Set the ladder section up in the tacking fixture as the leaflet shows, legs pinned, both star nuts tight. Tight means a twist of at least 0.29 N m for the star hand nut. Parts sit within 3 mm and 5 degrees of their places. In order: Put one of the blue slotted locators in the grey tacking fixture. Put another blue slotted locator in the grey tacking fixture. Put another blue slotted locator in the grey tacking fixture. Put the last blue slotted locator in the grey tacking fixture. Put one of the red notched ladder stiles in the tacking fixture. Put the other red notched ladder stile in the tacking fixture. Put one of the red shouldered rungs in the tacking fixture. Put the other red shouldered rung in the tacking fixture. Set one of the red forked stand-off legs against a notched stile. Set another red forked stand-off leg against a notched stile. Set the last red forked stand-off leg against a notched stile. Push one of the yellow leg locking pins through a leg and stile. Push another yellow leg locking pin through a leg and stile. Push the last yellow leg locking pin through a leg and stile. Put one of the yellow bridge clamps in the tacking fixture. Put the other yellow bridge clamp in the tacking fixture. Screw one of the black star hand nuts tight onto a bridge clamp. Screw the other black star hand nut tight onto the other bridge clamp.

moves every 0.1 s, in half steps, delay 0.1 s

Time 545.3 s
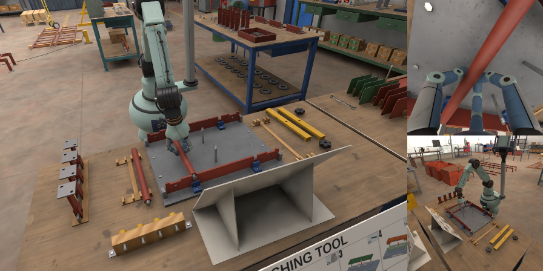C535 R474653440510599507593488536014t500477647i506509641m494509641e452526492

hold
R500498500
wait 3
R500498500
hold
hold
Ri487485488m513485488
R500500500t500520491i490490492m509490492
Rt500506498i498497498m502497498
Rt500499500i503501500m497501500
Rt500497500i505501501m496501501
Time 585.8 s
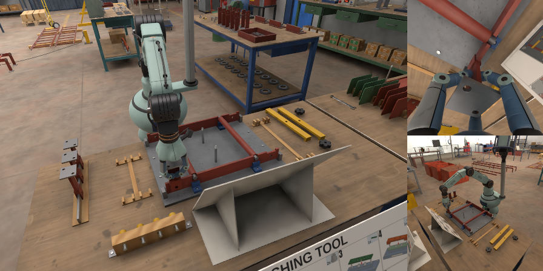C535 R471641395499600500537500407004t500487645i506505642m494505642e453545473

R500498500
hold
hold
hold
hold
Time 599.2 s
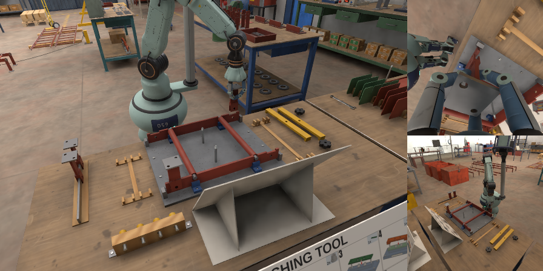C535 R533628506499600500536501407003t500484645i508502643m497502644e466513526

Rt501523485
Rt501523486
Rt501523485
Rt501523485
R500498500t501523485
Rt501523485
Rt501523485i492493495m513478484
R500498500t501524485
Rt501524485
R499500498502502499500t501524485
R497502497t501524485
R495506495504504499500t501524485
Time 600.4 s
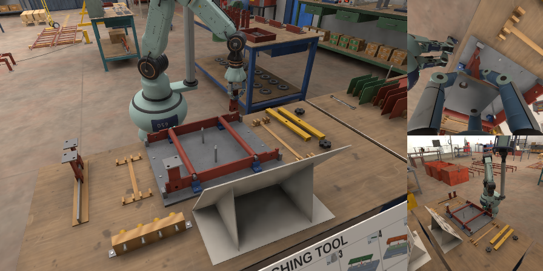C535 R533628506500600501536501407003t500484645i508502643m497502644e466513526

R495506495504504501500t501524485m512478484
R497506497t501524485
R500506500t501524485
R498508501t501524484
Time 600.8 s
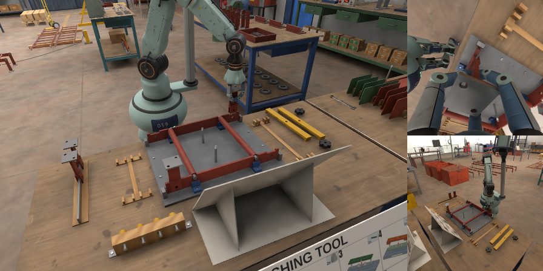C535 R532630505500600503534503406003t500484645i508502643m497502644e467514525

R498508501t501524485
R500508500t501524485
R500508500t502524485
R500508500t502524485
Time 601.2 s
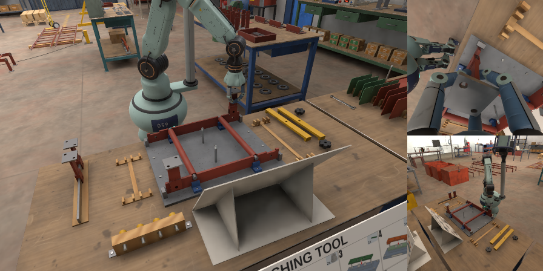C535 R532633505499600503534503406003t500484645i508502643m497502644e468515524

R500498500t502524485
Rt502524485
Rt502524485
Rt502524485
Rt502524485
Rt502524485
Rt502524485
R500496500t502524485
R500494500t502524485
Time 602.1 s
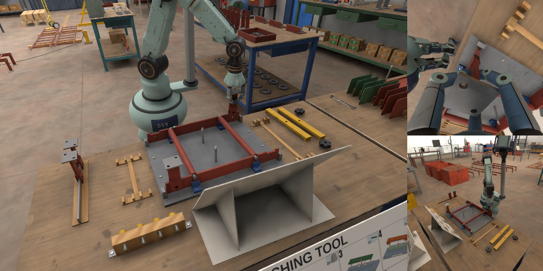C535 R532633505499600503534503406003t500484645i508502643m497502644e468515524

R501494502501502498500t502524485
Rt502524485i491493494
R498496501t502524485
Rt502524485
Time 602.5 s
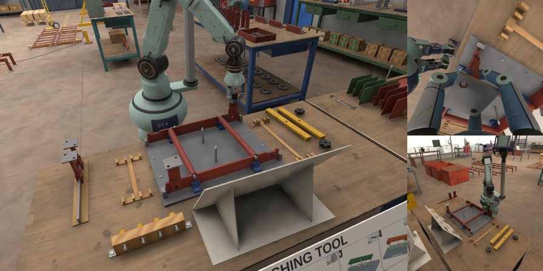C535 R532632505501600503533503406003t500484645i508502643m497502644e468514524

R500502500t502524485
R500506500t502524485
R500508500t502524485
R500508500t502524485
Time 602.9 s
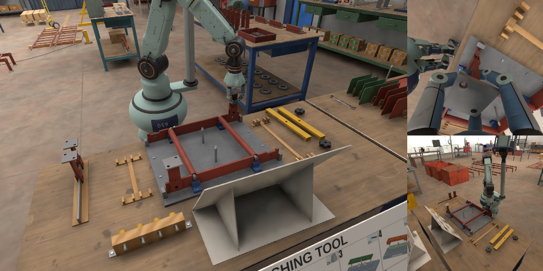C535 R532633505500600503533503406003t500484645i508502643m497502644e468515524

R500508500t502524485
R500508500t502524485
R498508501t502524485
R499508502t502524485
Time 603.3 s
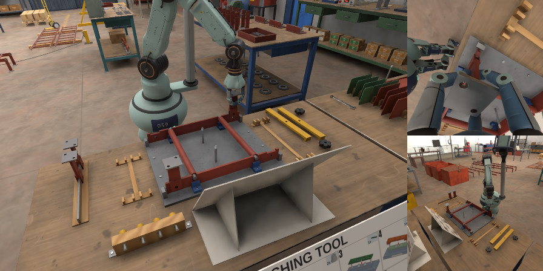C535 R532636505501600503533503406003t500484645i508502643m497502644e470515524

R501508502t502524485
R500508500t502524485
R500508500t502524485
R500508500t502524485
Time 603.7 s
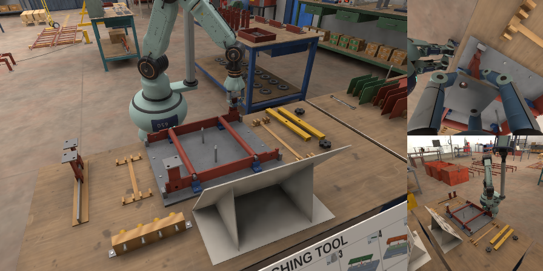C535 R532638505500600503533503406003t500484645i508502643m497502644e471516523

R500508500t502524485
R500510500t502524485
R500498500t502524485m512478485
Rt502524485
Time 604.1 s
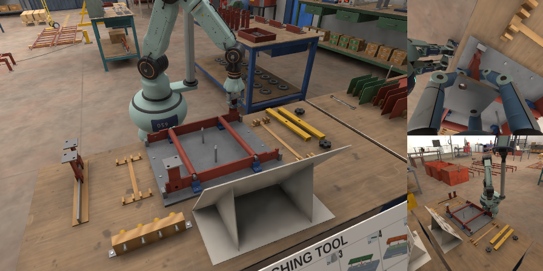C535 R532639505501600504533503406003t500484645i508502643m497502644e471516523

Rt502524485
Rt502524485
Rt502524485
Rt502524485
Rt502524485
R500496500t502524485
R500494500t502524485
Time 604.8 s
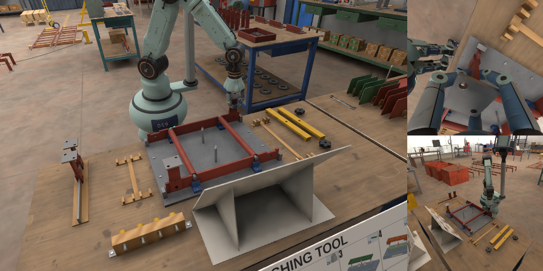C535 R532639505501600504533503406003t500484645i508502643m497502644e471516523

R500494500499500502500t502524485
R500496500499500504500t502524485
Rt502524485
Rt502524485
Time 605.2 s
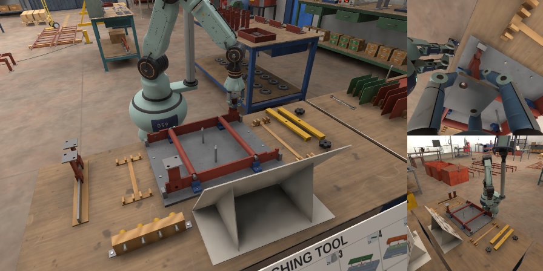C535 R532639505499600503533503406003t500484645i508502643m497502644e472517523

R500500500t502524485
R500504500t502524485
R500508500t502524485
R498510501t502524485
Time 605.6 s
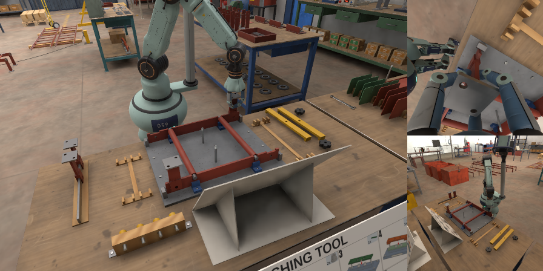C535 R532639505499600503533503406003t500484645i508502643m497502644e472517523

R498508501t502524485
R500506500t502524485
R500506500t502524485
R500498500t502524485
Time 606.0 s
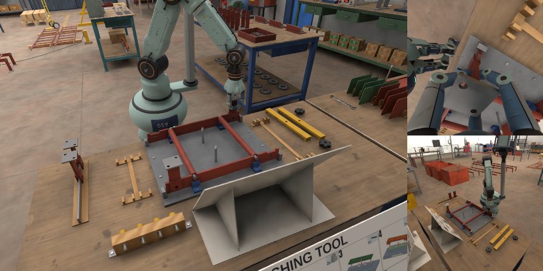C535 R532641505499600503533503406003t500484645i508502643m497502644e473517522

Rt502523485
Rt502523485
Rt502524485
Rt502523485
Rt502523485
Rt502522486m513480485
R500500500t501511494i496496497m507492494
Rt500499500i501500500m499500500
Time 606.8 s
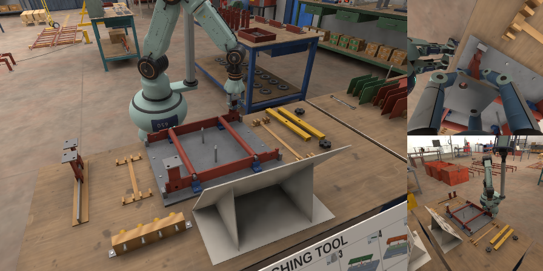C535 R532641505499600503533503406003t500484644i508502643m497502644e473517522

Rt500498500i502501500m498501500
Rt500496500i504502500m496502500
Rt500488501i512507502m482510501
Rt500472501i524516503m467518501
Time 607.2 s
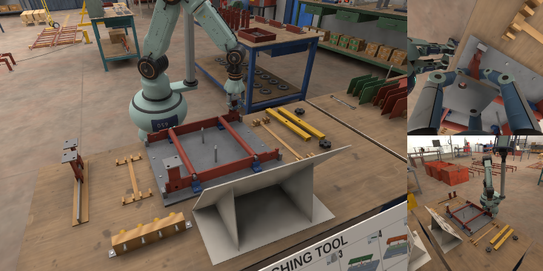C535 R532641505499600503533503406014t500478645i513505644m492505645e473517522

Rt500468502i530519503m462521501
Rt500479500i524516501m474515500
Rt500492500m487507500
hold
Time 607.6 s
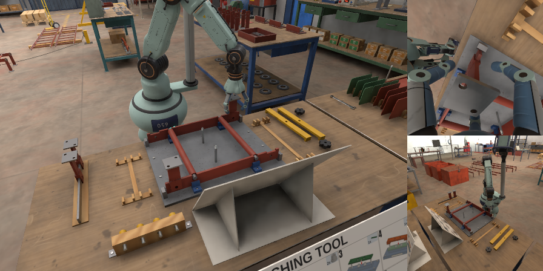C535 R532641505499600503533503406082t500449646i541523647m458524646e473517522

hold
hold
hold
R500478500t500499500i501501500m499501500
R500456500
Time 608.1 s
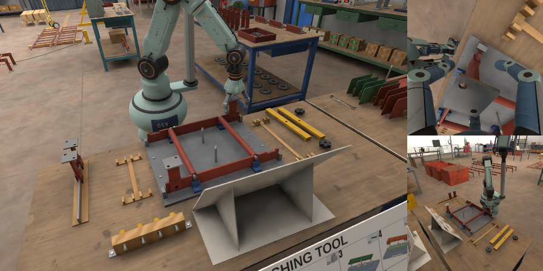C535 R532639505499600503533503406084t500450647i543525646m457525646e472517523

R500446500
R500444500
R498446501
R493452498
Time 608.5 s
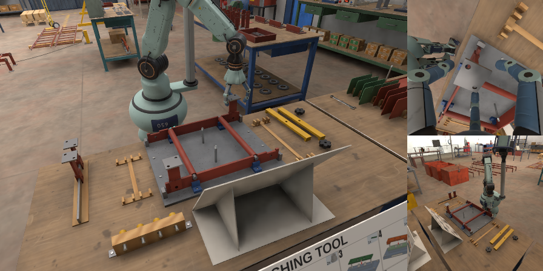C535 R532628505499600503533503406086t500449647i544525646m456525646e467514525

R472462489500504500500
R449470480500508500500
R426478472501510502500
R413486467499512502500
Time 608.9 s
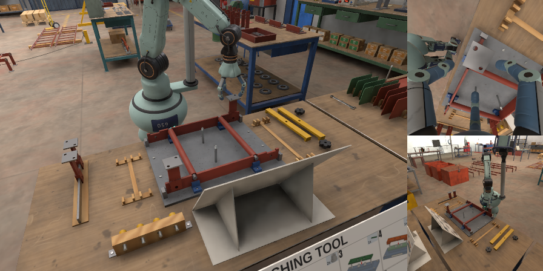C535 R524620502499600503529503404086t500449647i544525646m456525646e458511527

R403492464499514502500
R399494461499516502500
R398498459499518502500
R398500459499518502500
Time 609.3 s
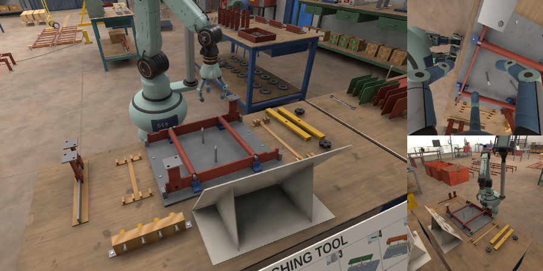C535 R502619494499600503518503402086t500449647i544525646m456525646e445507532

R399500461499520502500
R397500461499522502500
R396500459499522502500
R396502459499522502500
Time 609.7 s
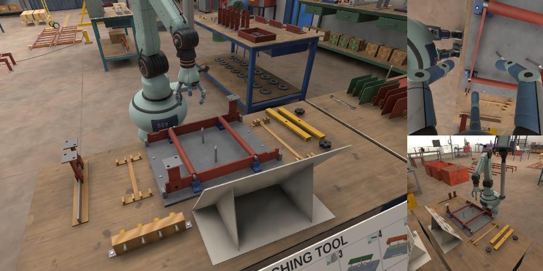C535 R480619485500600503503503400086t500449647i544525646m456525646e437506539

R397502461499524502500
R396500459499524504500
R398500459499524504500
R396500459499526502500
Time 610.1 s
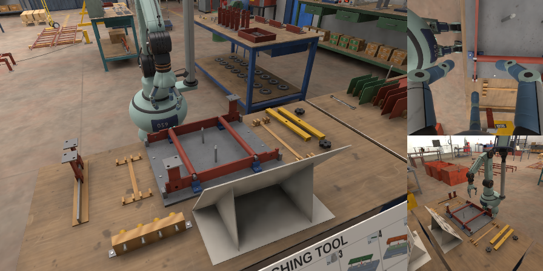C535 R457619477500600503485503401086t500449647i544525646m456525646e437506543

R394500460497526503500
R395500462497526505500
R396502466499526504500
R396502466499526502500
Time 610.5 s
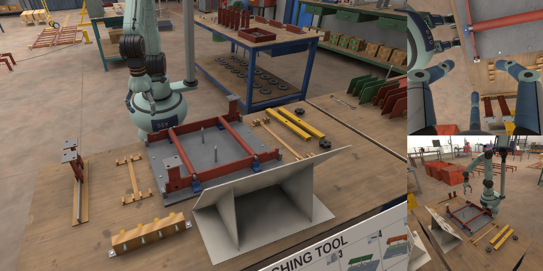C535 R431619467500600502464502407086t500449647i544525646m456525646e439506537

R396500468499526502500
R395500470499526504500
R397500471499524504500
R398500473499524502500
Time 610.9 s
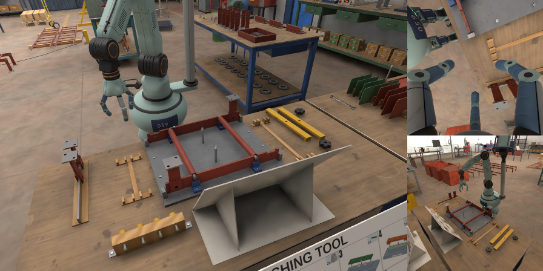C535 R411618462500600501448501414086t500449647i544525646m456525646e438507530

R394502476501524502500
R391502477501526502500
R391502477499526502500
R391500477499524502500
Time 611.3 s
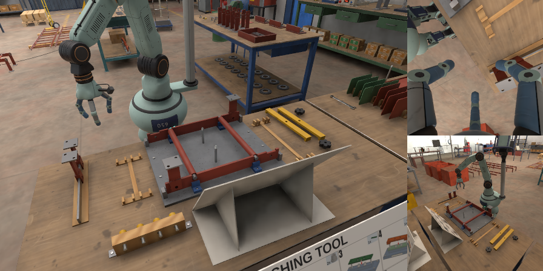C535 R388618457501600501433501426086t500449647i544525646m456525646e430510519

R389500480499524502500
R389502480499524502500
R391502479501522502500
R389502480501520502500
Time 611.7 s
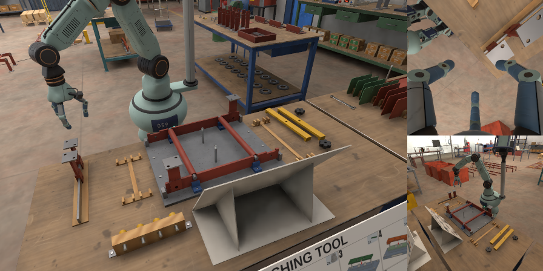C535 R361618452501600501420501440086t500449647i544525646m456525646e414517508

R389502480499520502500
R389502480499520502500
R389502480499518502500
R391504479499516502500
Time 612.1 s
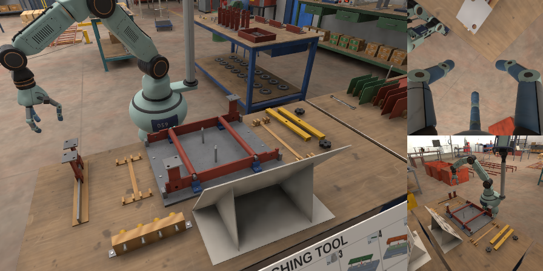C535 R340618448501600500413501451086t500449647i544525646m456525646e403523502

R398508482499516502500
R407512483501514502500
R428514486501508502500
R450514491499506502500
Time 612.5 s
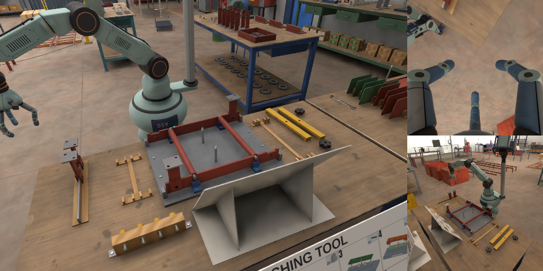C535 R318620445501600501408501461086t500449647i544525646m456525646e387537497

R467518494498506501500
R476522494
R484516496
hold
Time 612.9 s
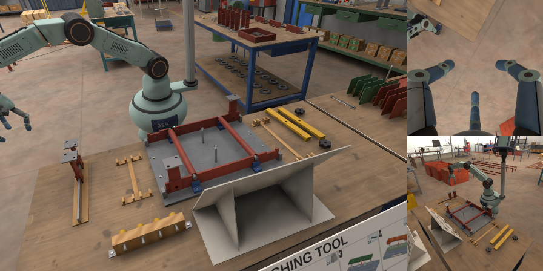C535 R311624443501600500407501464086t500449647i544525646m456525646e379545495

hold
hold
hold
B502503500
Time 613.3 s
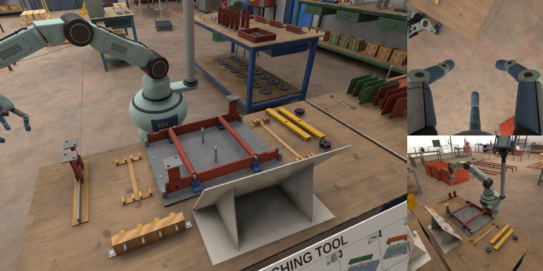C535 R311624443500600500407500464086t500449647i544525646m456525646e379545495

B504508500
B507514500
B510519500
B513524500
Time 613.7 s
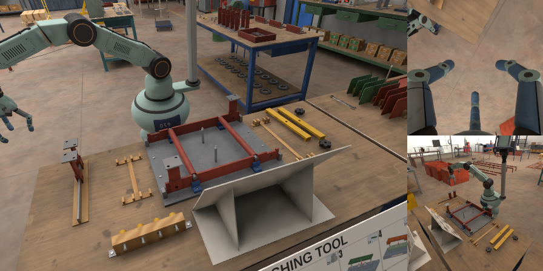C535 R315624443501600500407500464086t500449647i544525646m456525646e383545494

R502500499 B515528500
B517531501
B518533501
B518535500
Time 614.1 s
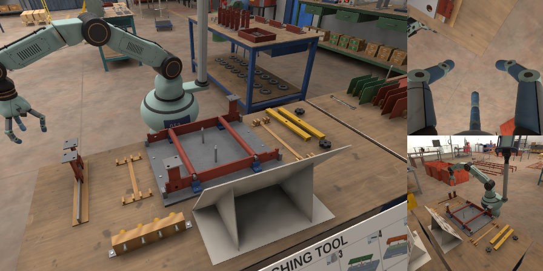C535 R330624441500600500407500464086t500449647i544525646m456525646e396545492

B518535500
B519534500
B518533500
B516531500
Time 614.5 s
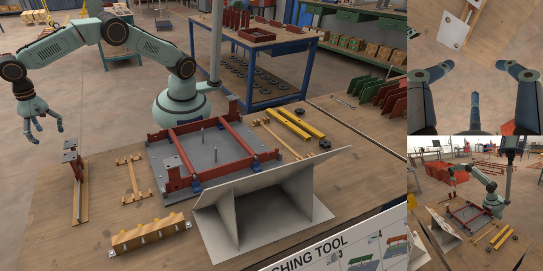C535 R350624438500600500407500464086t500449647i544525646m456525646e418545490

B514527501
B512523500
B510519500
B508514500
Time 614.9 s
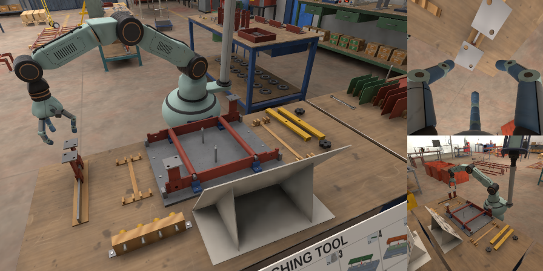C535 R361624437500600500407500464086t500449647i544525646m456525646e428545488

B505508500
hold
hold
hold
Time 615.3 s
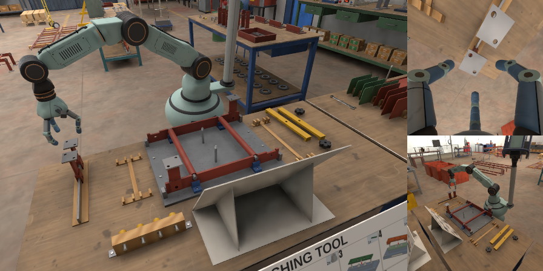C535 R364624436500600500407500464086t500449647i544525646m456525646e432545488

hold
hold
hold
hold
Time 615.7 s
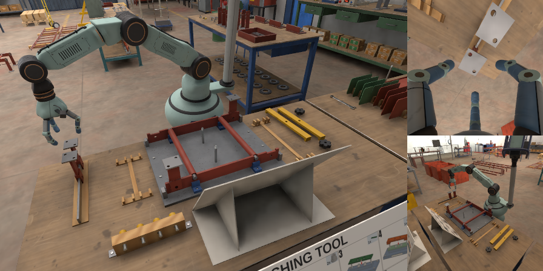C535 R364624436500600500407500464086t500449647i544525646m456525646e432545488

R501506504
R504514507
R503520505
R501522502500502500500
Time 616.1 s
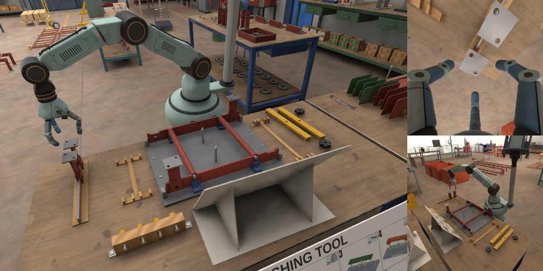C535 R364626437500600500407500464086t500449647i544525646m456525646e432545488

R500514500
hold
hold
R501516496500498500500t500506500i495497500m505497500
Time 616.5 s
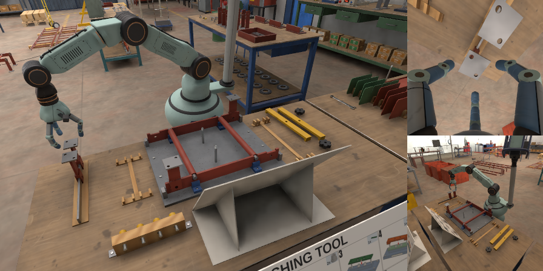C535 R364629437500600500407500464086t500449647i544525646m456525646e432545488

R501534489t500512500i489494500m511494500
R502544491t500512500
R501548496t500512500i490494500m510494500
R500550500t500512500m510494500
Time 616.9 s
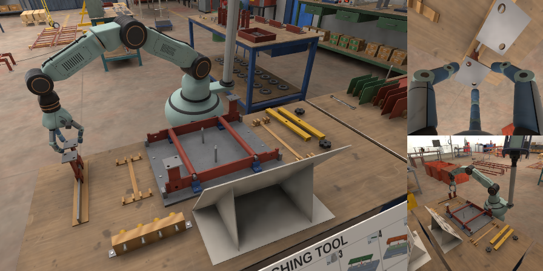C535 R365636436500600500407500464065t500460647i535521646m465520646e431548486

R498548501t500498500i502501500m510494500
R500544500m510494500
R500534500m510494500
R500516500m510494500
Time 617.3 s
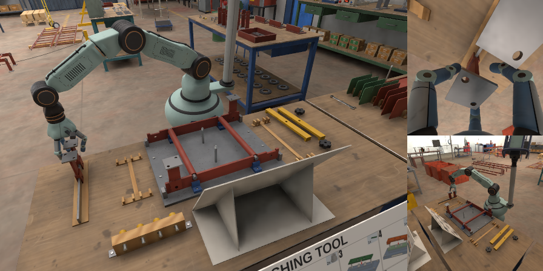C535 R365647436500600500407500464056t500461647i534520646m476514646e430551484

Rm510494500
R502500499m510494500
R504500499t500506499i493496499m505497497
R506500498t500517496i480488495m514492491
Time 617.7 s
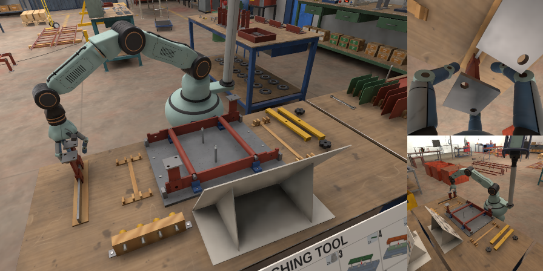C535 R365648436500600500407500464049t500459647i536521646m487507647e429552484

R506500498t500510500i492495500m503498500
Rt500510501i491495501m499500503
Rt500507502i494497502m491505504
Rt500510501i492495501
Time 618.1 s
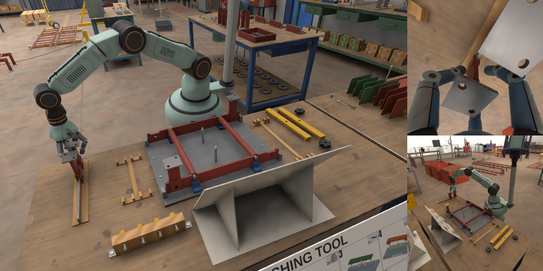C535 R366648435500600500407500464027t500473646i524514646m491505646e430552484

Rt500512500i490494500
Rt500512500i490494500m498501501
Rt500507496i490494495m512493495
Rt500514491i481489487m525486486
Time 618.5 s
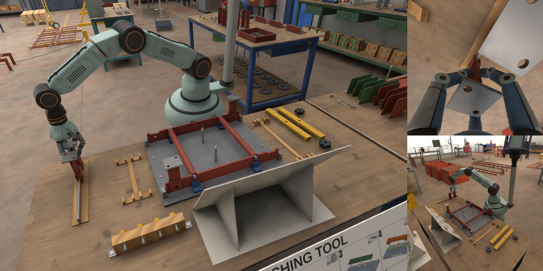C535 R366648435500600500407500464015t500486647i513508647m485508646e430552484

Rt500520486i475485479m531482478
Ri482488486m521485485
Rt500521488i483489488m517486487
Ri484489488
Rm517485486
R500496500i484488488
R500478500
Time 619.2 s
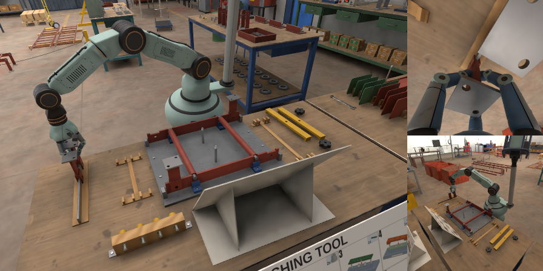C535 R366648435500600500407500464003t500486645i507504642m496504643e430552484

R501456502t500521487i485487488m516484486
R502446501500496500500
R505448503500492500500
R510456506500490500500m515483486
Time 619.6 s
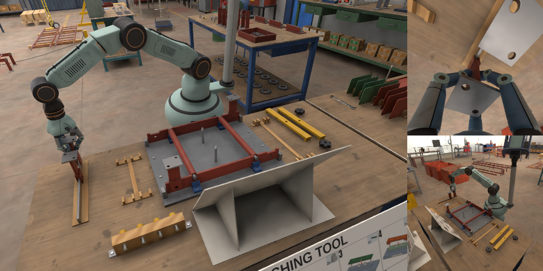C535 R366641436500600500407500463003t500486645i507504643m496504643e431549485

R515462509500488500500
R519472507500490500500t501522486i486487488
R521478509500490500500
R533478516502482499500
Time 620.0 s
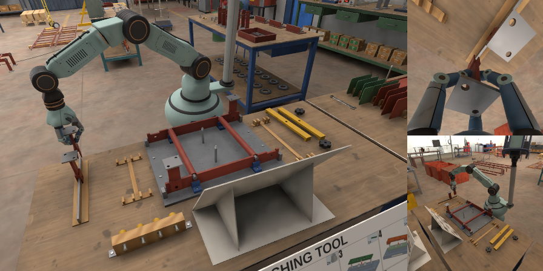C535 R369633437500600499411500455003t500486645i507504643m496504643e435543487

R550474526502472499500t501522487i487487489m514482486
R566476532500462500500
R578480535500454500500
R587488541502446499500
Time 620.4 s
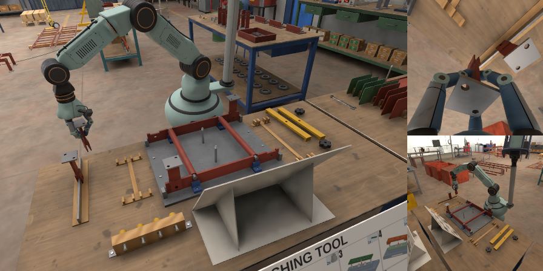C535 R379629442499600499422499438003t500486645i507504643m496504643e444533492

R595492545501438498500t501522486i488487489m513481486
R597494547501434498500
R598496549502432499500t501522487i488487490m512481487
R595496547502434499500t501522487
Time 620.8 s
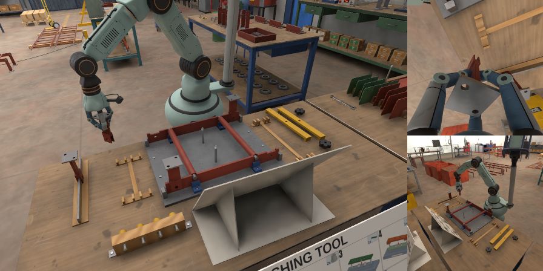C535 R402627453499600499463499407003t500485645i507503643m496504643e462518502

R597496547501436498500t501522486i489487490m511481487
R597498547501440498500
R597498545502444499500
R590498542502454499500t501522486m510481488
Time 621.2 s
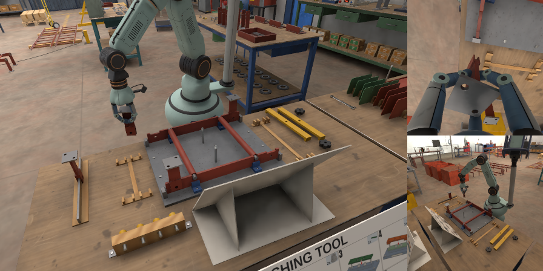C535 R421627462499600499505499400003t500485645i507503643m496503643e473512509

R579496539501464498500t501522486i490487491
R555496527501476498500t501523486
R535498516501488498500t501523486m509480488
R519504507501494498500t501523486
